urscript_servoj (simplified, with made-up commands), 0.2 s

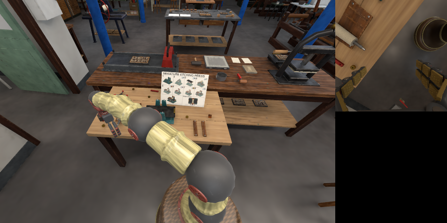R joints -20 12 66 35 0 66 -78, 664 236 161, 0 0 -100, -99 -14 1, 132. Torso joints 276. Base. Head -29 48. Camera 48 157 905, 58 -32 -75, -48 -88 0
servoj([-0.3554, 0.2157, 1.1496, 0.6177, -0.0012, 1.1584, -1.3581])
rq_move(0)
set_torso([0.276])
set_base([0.000, 0.000, 0.0000])
set_head([-0.5001, 0.8422])

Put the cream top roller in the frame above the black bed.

servoj([-0.3351, 0.2260, 1.1381, 0.6109, 0.0312, 1.1524, -1.2804])
set_base([0.000, 0.000, 0.0003])
